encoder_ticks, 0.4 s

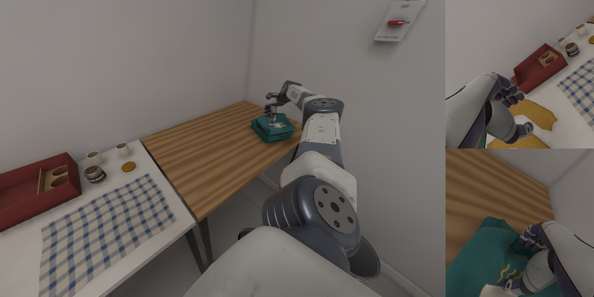R joints 111 85 -123 32 114 -53 -23, 375 -874 89, -4 3 -100, 81 -58 -5, 66, tips 16 5 124, 21 86 125, 4 86 125, -13 87 122, -27 85 110. L joints 86 77 -58 131 73 -72 43, 485 265 267, 25 -6 -97, -94 22 -26, 41, tips 15 -18 124, 21 -75 126, 4 -75 125, -12 -75 121, -28 -77 109. Torso joints 625. Base. Head -52 40. Camera 102 -67 526, 47 -60 -64, -79 -62 0
3309,3016,651,2414,3347,1445,1783,66,16,5,124,21,86,125,4,86,125,-13,87,122,-27,85,110,3021,2924,1383,3539,2877,1230,2534,41,15,-18,124,21,-75,126,4,-75,125,-12,-75,121,-28,-77,109,625,0,0,2048,1456,2503

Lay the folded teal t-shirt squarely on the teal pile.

3398,3067,708,2494,3191,1426,1838,64,15,8,125,21,86,125,4,87,125,-13,87,122,-28,89,109,3021,2924,1383,3539,2877,1230,2533,42,15,-18,124,21,-75,125,4,-75,125,-12,-75,121,-28,-77,109,625,0,0,2048,1456,2503
